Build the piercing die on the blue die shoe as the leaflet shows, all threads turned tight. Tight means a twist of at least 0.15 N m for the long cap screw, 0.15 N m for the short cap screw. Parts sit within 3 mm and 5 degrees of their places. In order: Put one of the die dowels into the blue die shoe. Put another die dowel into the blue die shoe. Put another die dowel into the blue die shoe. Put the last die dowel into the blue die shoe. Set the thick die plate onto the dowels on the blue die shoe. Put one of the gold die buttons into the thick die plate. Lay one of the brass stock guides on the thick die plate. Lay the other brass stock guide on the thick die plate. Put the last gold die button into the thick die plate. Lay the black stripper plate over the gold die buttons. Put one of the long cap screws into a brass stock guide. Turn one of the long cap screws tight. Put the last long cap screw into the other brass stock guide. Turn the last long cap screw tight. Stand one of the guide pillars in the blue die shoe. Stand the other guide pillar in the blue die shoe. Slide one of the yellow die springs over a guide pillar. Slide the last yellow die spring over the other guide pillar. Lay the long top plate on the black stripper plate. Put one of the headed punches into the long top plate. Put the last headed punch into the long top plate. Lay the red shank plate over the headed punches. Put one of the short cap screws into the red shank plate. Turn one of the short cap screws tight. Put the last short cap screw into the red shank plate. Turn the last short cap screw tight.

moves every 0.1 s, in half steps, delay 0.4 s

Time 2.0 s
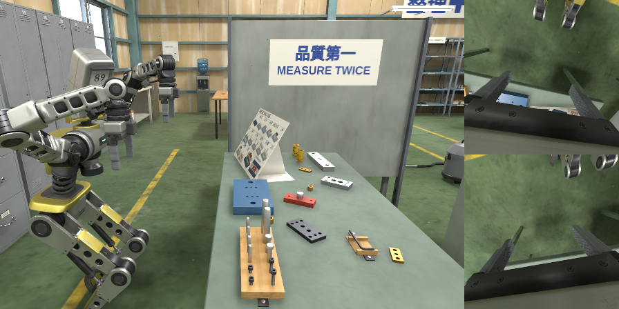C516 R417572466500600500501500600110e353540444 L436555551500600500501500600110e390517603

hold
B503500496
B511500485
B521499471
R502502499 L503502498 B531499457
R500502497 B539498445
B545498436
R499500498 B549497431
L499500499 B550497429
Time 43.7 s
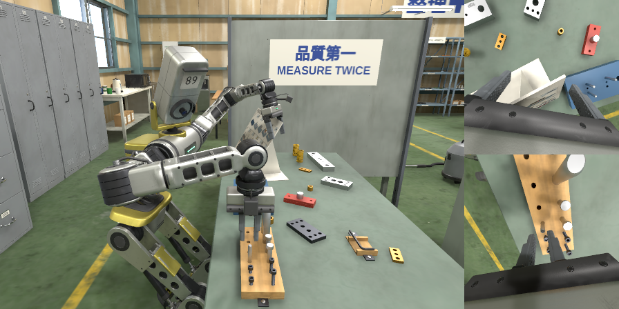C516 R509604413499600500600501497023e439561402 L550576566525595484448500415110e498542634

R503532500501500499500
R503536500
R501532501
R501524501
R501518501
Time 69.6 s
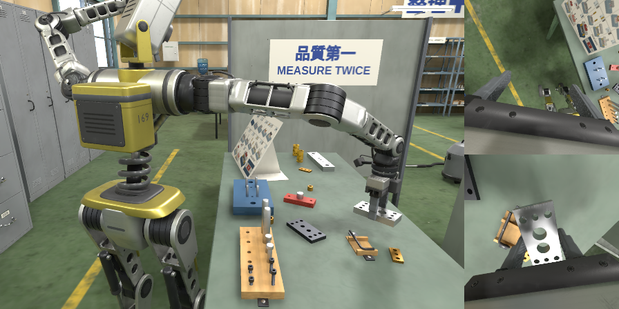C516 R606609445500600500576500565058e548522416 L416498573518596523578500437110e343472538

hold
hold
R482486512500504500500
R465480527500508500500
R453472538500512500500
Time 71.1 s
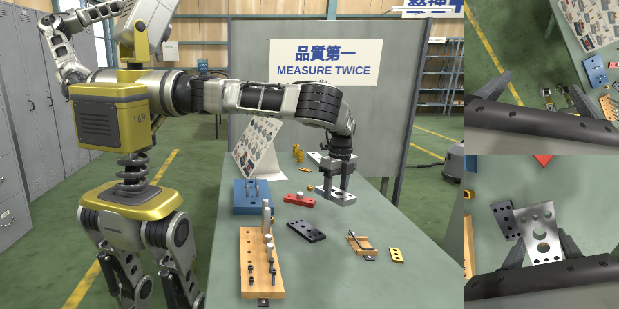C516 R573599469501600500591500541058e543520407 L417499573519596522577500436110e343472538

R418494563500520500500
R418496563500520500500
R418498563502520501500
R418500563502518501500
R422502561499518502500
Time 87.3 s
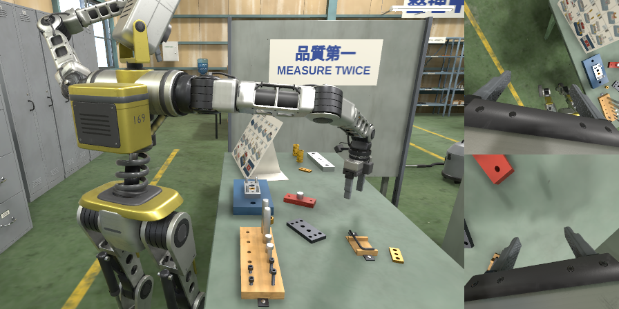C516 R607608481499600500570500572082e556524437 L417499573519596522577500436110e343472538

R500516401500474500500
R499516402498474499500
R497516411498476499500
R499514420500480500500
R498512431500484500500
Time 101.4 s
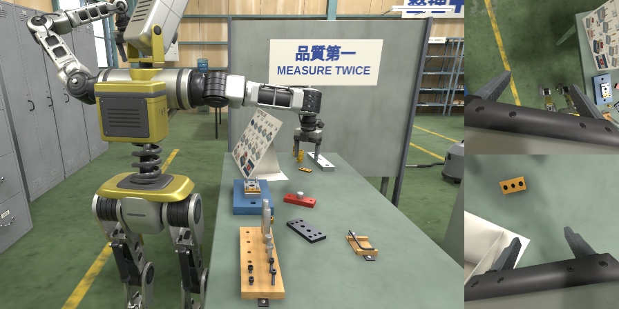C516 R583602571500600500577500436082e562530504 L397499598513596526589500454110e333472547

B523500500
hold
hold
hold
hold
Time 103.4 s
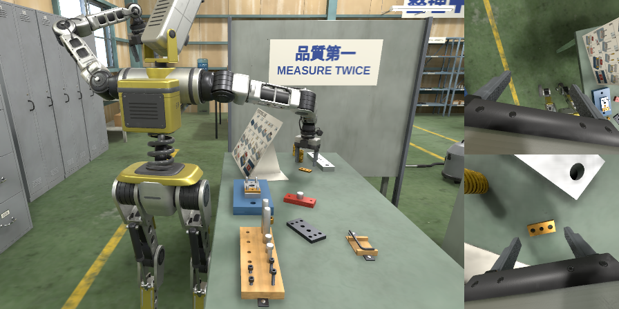C516 R589617590499600500575500434082e565535528 L401499621513596526589500454110e337472570

R500500497
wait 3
R501514501
R503528503500500497500
R501532504
R500528503
R501522501
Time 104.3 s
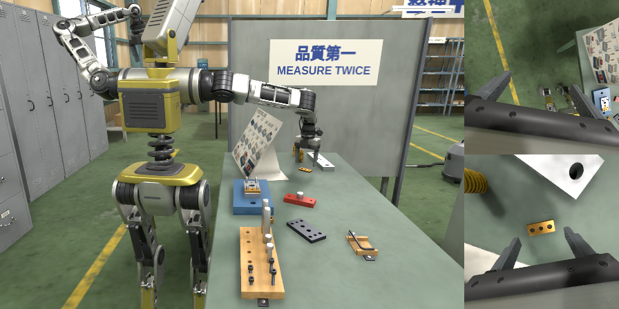C516 R589617590500600500575500434082e565535528 L401499621513596526589500454110e337472570

R501518501
hold
hold
hold
R500500500500500500460
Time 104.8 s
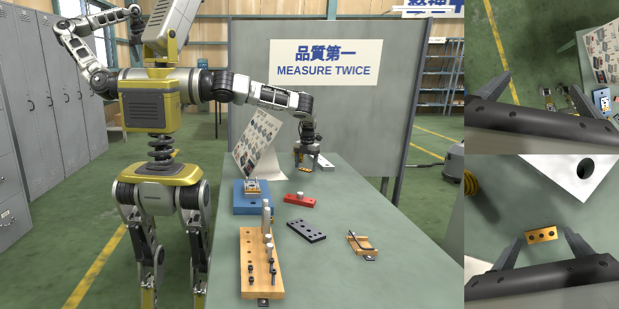C516 R590624590501600500575500434082e564538531 L401499621513596526589500454110e337472570

R500500500500500500460
R500500500500500500460
R500500500500500500490
R500498500500500500490
R500492500500500500490
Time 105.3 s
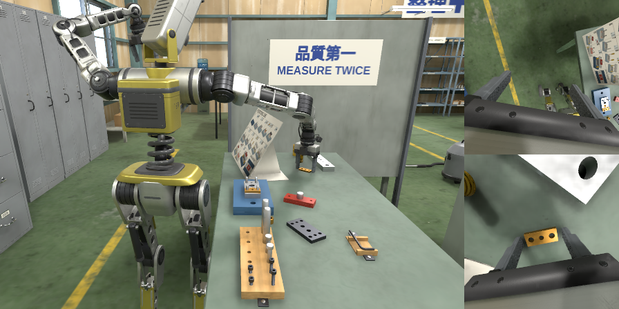C516 R590625590501600500575500434058e564539531 L401499621513596526589500454110e337472570

R501486501
R500478500
R500470500
R500464500
R499460501
R500458500
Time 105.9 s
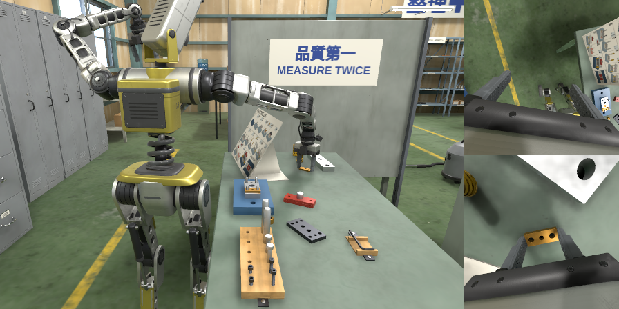C516 R590623590501600500575500434058e564537530 L401499621513596526589500454110e337472570

R500460500
R500466500
R500476500
R500490500
hold
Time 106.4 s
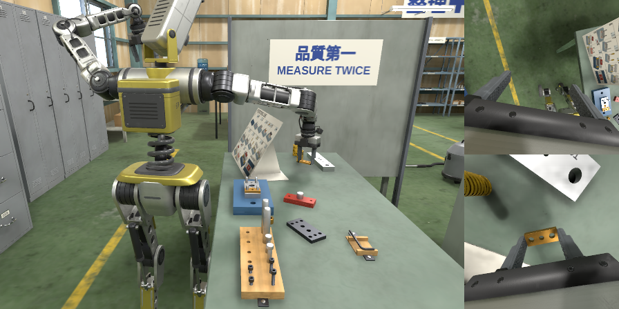C516 R590613590501600500575500434058e566533526 L401499621513596526589500454110e337472570

hold
hold
hold
B499500496
B499500490
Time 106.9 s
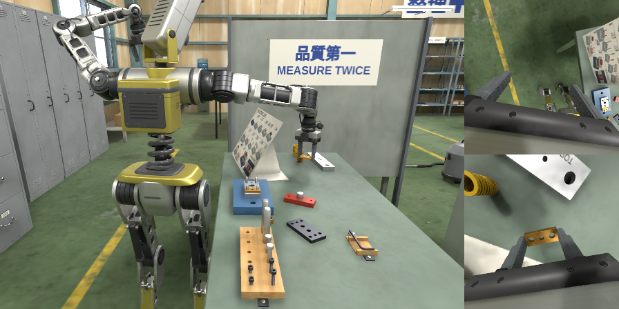C516 R590609590501600500575500434058e566532526 L401499621513596526589500454110e337472570

B500500482
B501500474
R501500499 L501500501 B500500467
B500500461
L501500499 B500500454
R501498498500502500500 B500500448
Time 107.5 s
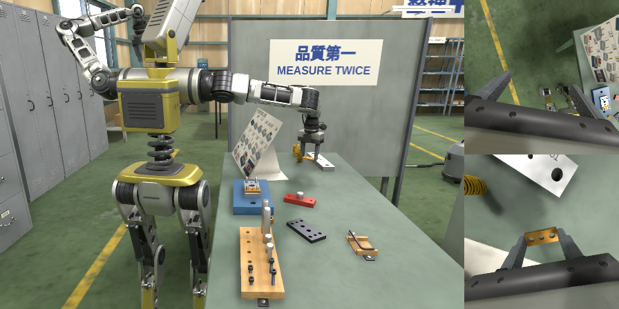C516 R593609582501600500571500430058e566532519 L407499622515596525587500450110e340472575

B500500442
B500500437
B500500433
B500500429
B500500425
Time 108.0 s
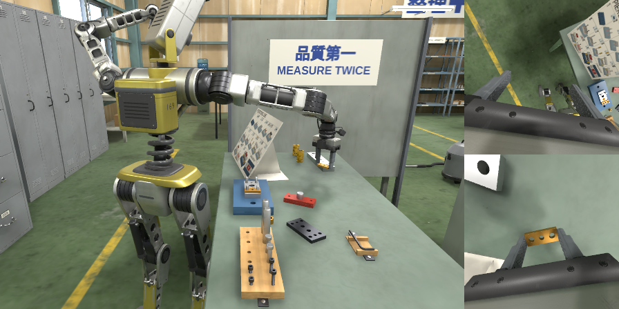C516 R604609547501600500555500416058e565532494 L430499626520596522574500433110e353472592

R499500497 B500500422
L501500498 B500500420
B500500419
B500500418
B500500418
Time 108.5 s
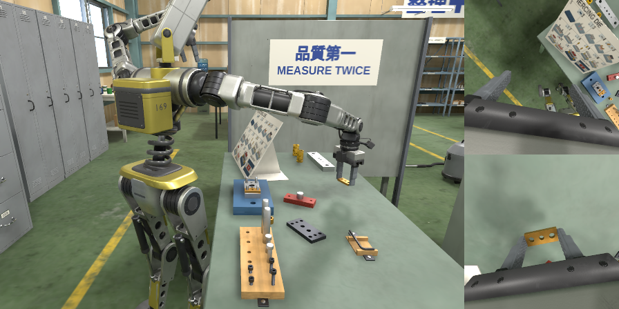C516 R607609504501600500532500405058e554532459 L459499624524596516555500416110e378472612

L500498500 B500500418
B500500419
L500500500 B500500421
B500500424
B500500428
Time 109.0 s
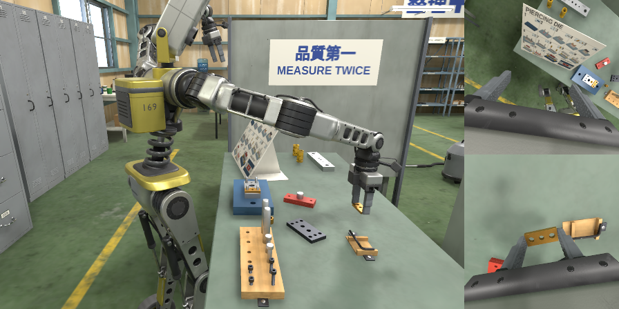C516 R596609451501600500500500400058e532532425 L492499611528596508526500403110e412472625

B500500432
B500500436
B500500440
R501500502 B500500446
B500500452
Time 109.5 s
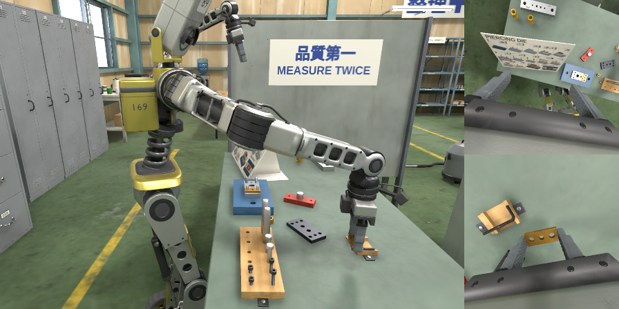C516 R571609408500600500472500404058e502532401 L518499591529596499498500400110e444472627

L499500503 B500500458
R502498499 B500500465
B500500472
R501498502 B500500479
B500500486
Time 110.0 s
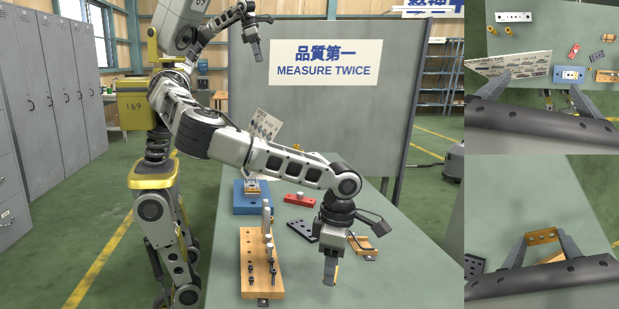C516 R547609383500600499453500412058e479532391 L531499573528596494478500403110e467472623

R501500502 L498500501
hold
hold
hold
L500500500
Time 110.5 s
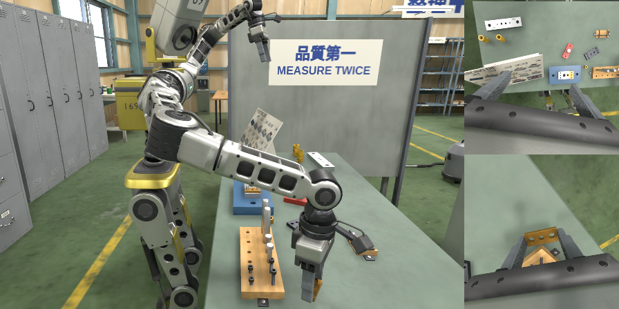C516 R538609376500600499447500415058e470532388 L535499566528596492471500404110e474472621

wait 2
E503505
E513526
E527556
E540583
E545592
E539579
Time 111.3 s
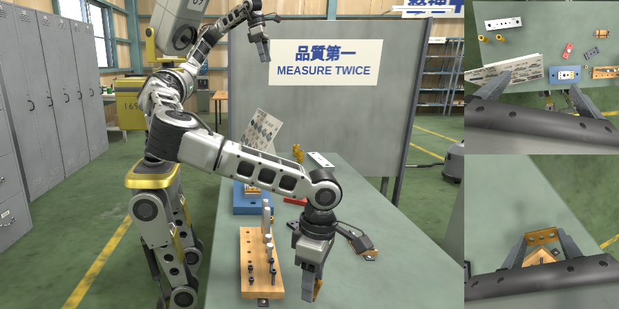C516 R538609376500600499447500415058e470532388 L535499567528596491471500404110e474472621

E524550
hold
hold
hold
hold
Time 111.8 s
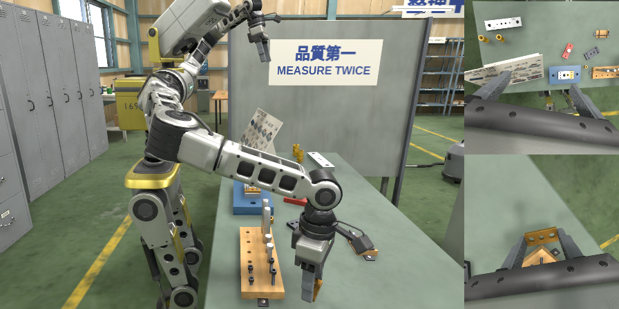C516 R538609376500600499447500415058e470532388 L535499567528596491471500404110e474472621

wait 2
R502494523500492500500
R506488545500482500500
R507484561500474500500
R508482574500470500500
R508480582500468500500
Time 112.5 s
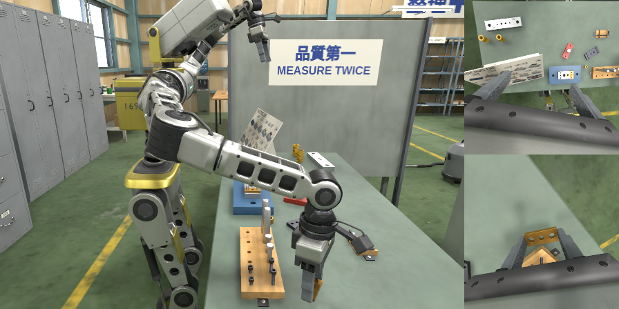C516 R538608378500600499449500414058e470532388 L535499567528596492471500404110e474472621

R509478584502466499500
R508480586503464501500
R508482586501464502500
R506484587500464500500
R502488589500466500500
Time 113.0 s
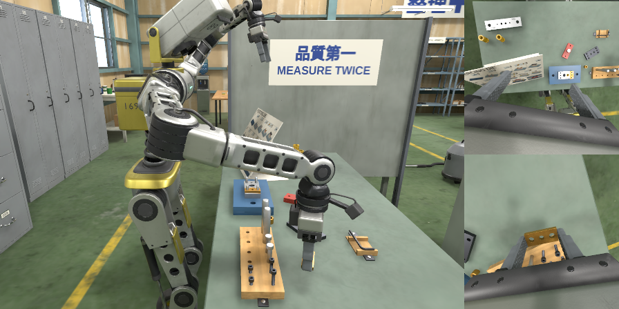C516 R541603398501600499476500403058e471531388 L535499567528596492471500404110e474472621

R500492589500466500500
R498496588500466500500
R496498589503464501500
R496498589503464501500e538510522
R494500589500466500500e541510526
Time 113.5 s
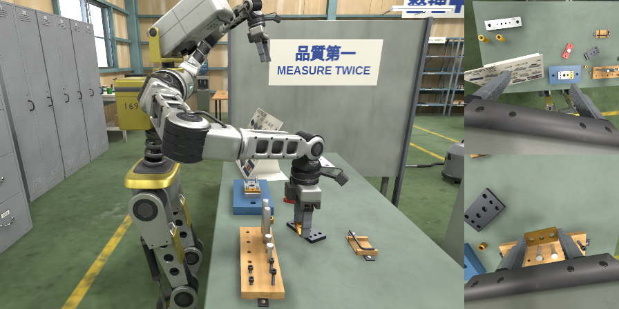C516 R542600422501600499510499400058e478534391 L535499567528596492471500404110e474472621

R491500588500466500500
R489500587500466500500
R487500588500464500500
R483500589500464500500
R483498587502466499500
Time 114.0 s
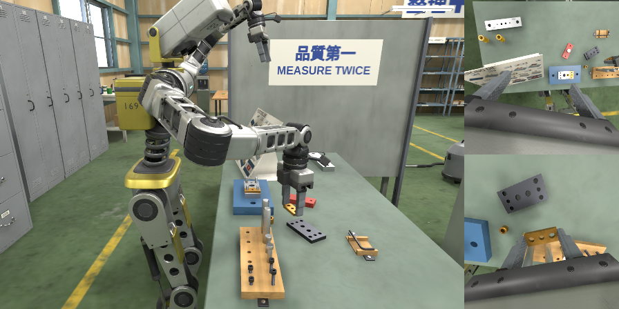C516 R541599447500600500542500409058e488538398 L535499567528596492471500404110e474472621

R482498585502466499500
R480500586500464500500
R478502587500466500500
R476502587501466502500
R474502586501464502500
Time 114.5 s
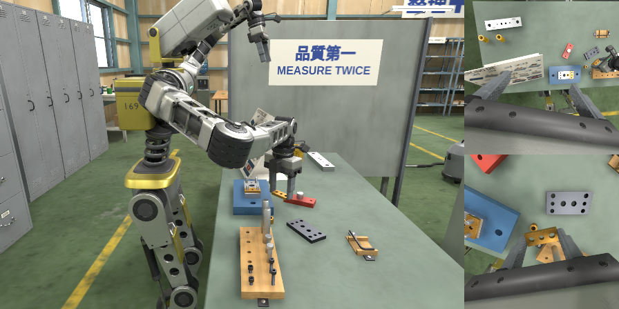C516 R537599471501600500570500429058e500542408 L535499567528596492471500404110e474472621

R473504584500464500500
R470506583502466499500
R470506581502466499500
R468506577500468500500
R471506572500470500500
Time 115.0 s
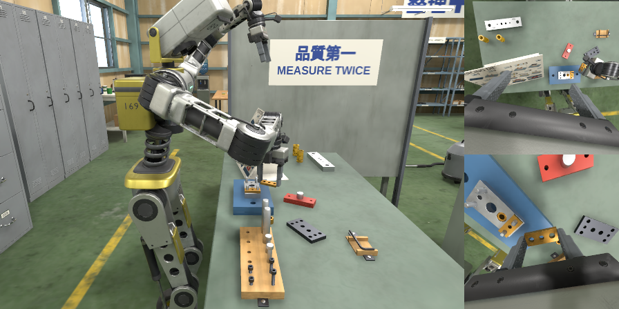C516 R530600495500600500590500456058e510546425 L535499567528596492471500404110e474472621

R475506560502474499500
R480504550502478499500
R485504540500482500500
R486504533500486500500
R490502525500490500500
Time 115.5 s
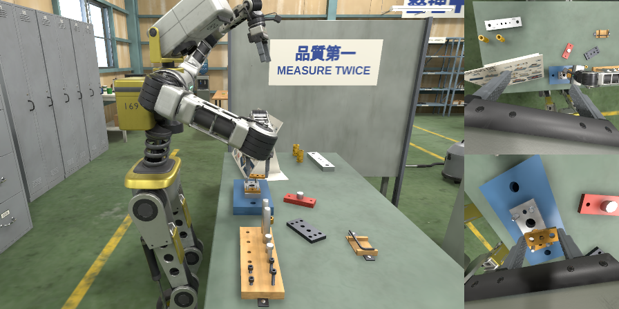C516 R522602515500600501599500484058e516549443 L535499567528596492471500404110e474472621

R493500517500492500500
R495500510
hold
R500500500
hold
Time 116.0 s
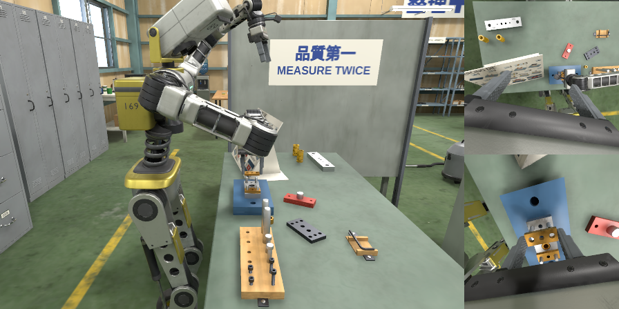C516 R519603524500600500600500497058e517549451 L535499567528596492471500404110e474472621

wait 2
R500502500
R499506498
R499510498
R501512497
R502512499498500501500
R500510500
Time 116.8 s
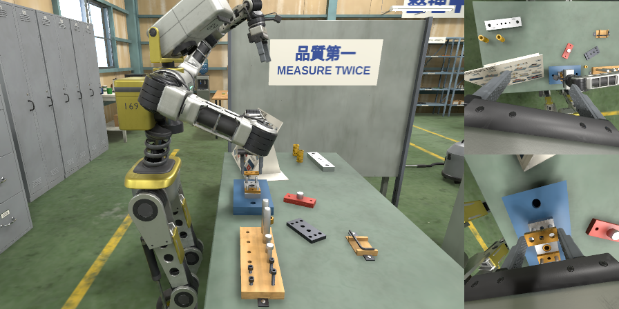C516 R519604524500600500600500498058e517549451 L535499567528596491471500404110e474472621

R498510501
R500510500
R500512500
R500512500
R500510500
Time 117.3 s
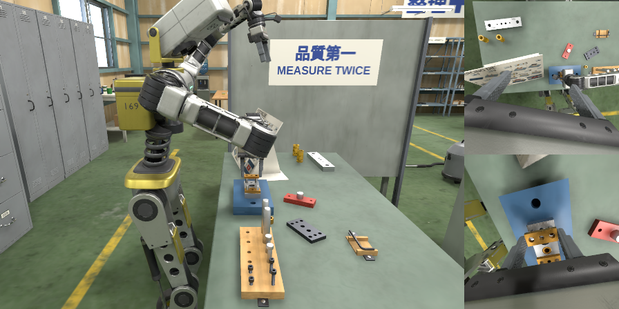C516 R519607524500600500600500498058e516551452 L535499567528596491471500404110e474472621

R500510500
R500510500
R500510500
R500510500
R500510500
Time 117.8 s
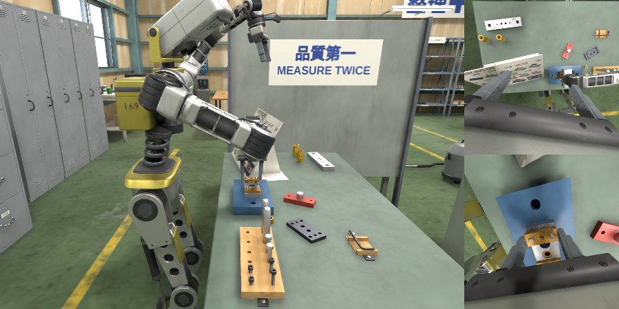C516 R519610524500600500600500498058e516552452 L535499567528596491471500404110e474472621

hold
hold
R500500500500500500500
hold
hold
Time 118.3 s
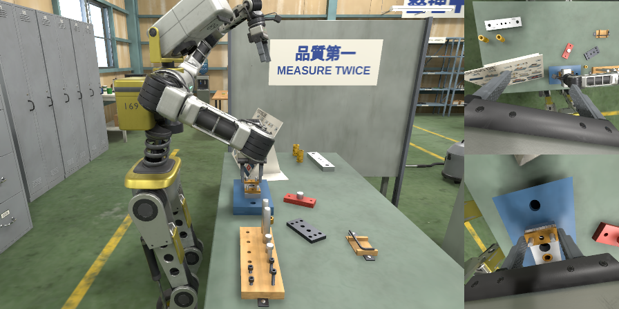C516 R519612524500600500600500498058e515553452 L535499567528596491471500404110e474472621

hold
hold
R500500500500500500516
R500502500
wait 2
R499494498
R499482498
R500470500
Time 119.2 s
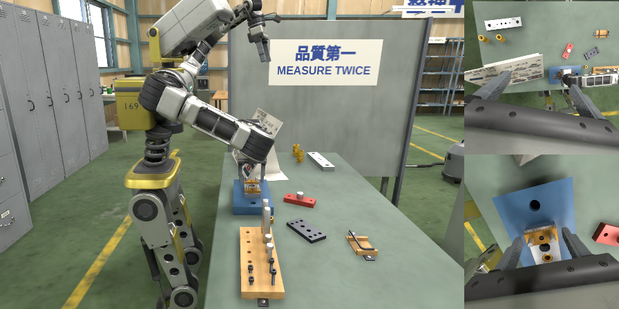C516 R519612524500600500600500498074e515553452 L535499567528596491471500404110e474472621

R501460502
R503462486501500502468
R507472461
R516482437
R518486421
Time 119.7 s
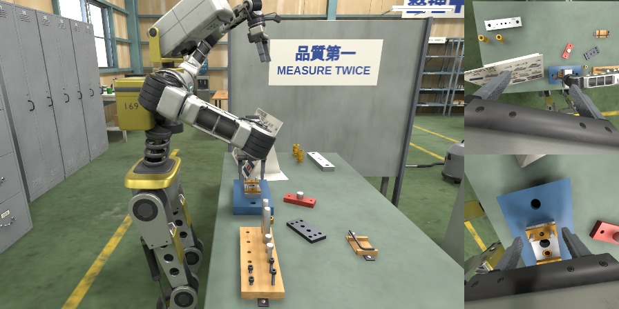C516 R519606524501600500600499498074e516550452 L535499567528596491471500404110e474472621

R520490408
R521494399
R522502396
R521512399
R519522406
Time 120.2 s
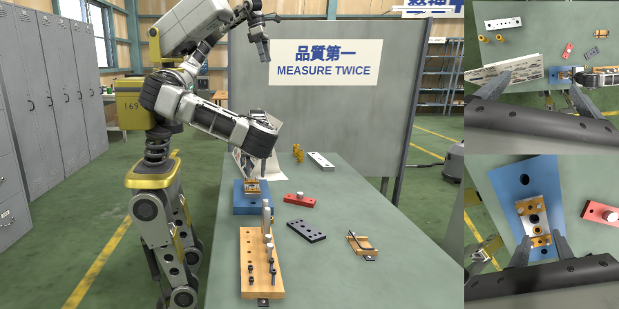C516 R522601506500600501600500498042e514546434 L535499567528596491471500404110e474472621

R518534419
R514540433
R513542447
R508538459
R506530468
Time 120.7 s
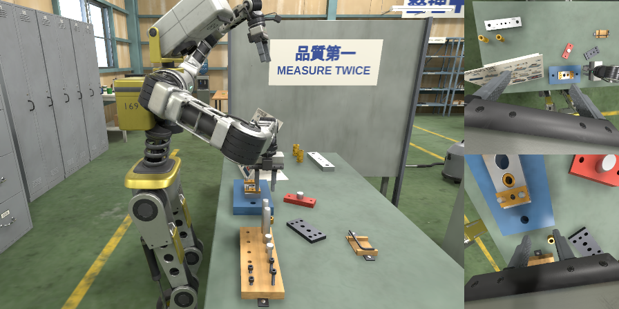C516 R528605480500600501600500498042e503543412 L535499567528596491471500404110e474472621

R503520480
hold
hold
hold
R502500499
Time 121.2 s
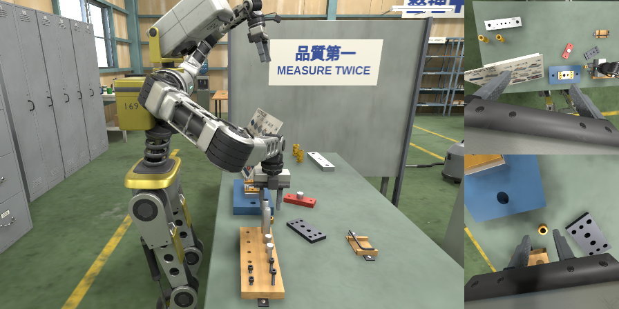C516 R530614469499600500600501498042e497544407 L535499567528596491471500404110e474472621

R502502499
R501512502
R501524502
R503526501
R503524501499500498500
R501520502
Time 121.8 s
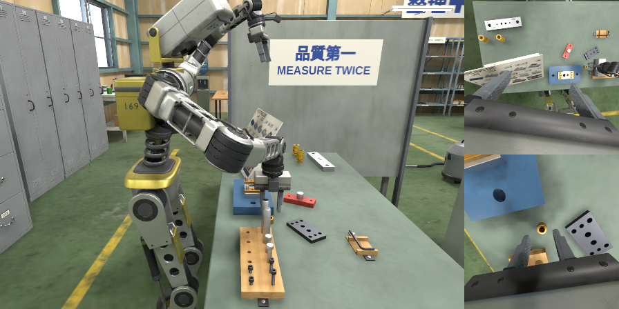C516 R530616469500600500600500498042e497545407 L535499567528596491471500404110e474472621

R501514502
R500508500
hold
hold
hold
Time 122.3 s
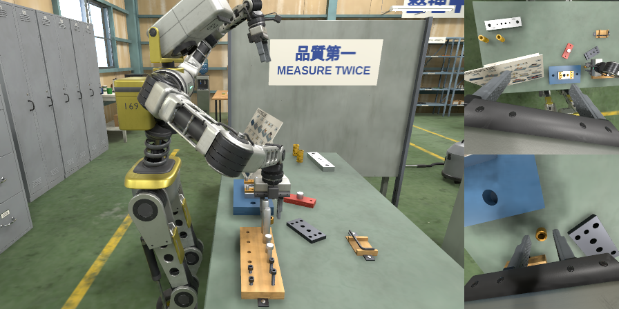C516 R531622469500600500600500498042e497547408 L535499567528596491471500404110e474472621

R500500500500500500460
R500500500500500500460
R500500500500500500476
hold
R500496500
R500492500
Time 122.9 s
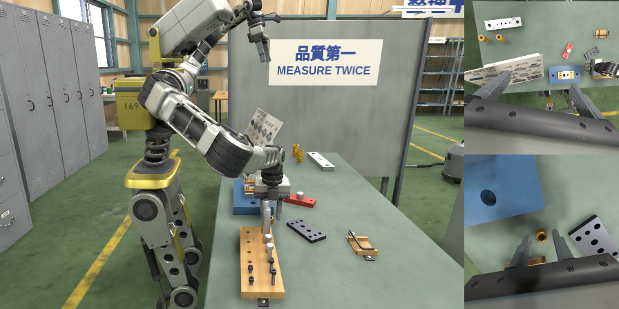C516 R530622469500600500600500498021e497547408 L535499567528596491471500404110e474472621

R500486500
R500480500
R506470511
R511460526
R517452543
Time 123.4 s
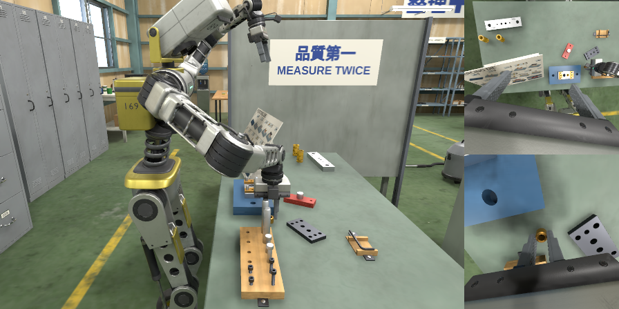C516 R530620469500600500600500498021e497547408 L535499567528596491471500404110e474472621

R522444554
R520444567
R517450581
R506466593
R487486598
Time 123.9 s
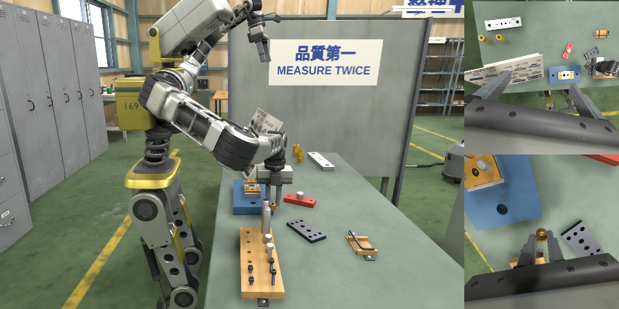C516 R534609477500600500600500498021e503544413 L535499567528596492471500404110e474472621

R469500592500500500500
R456506578
R452508562
R455510546
R461510533
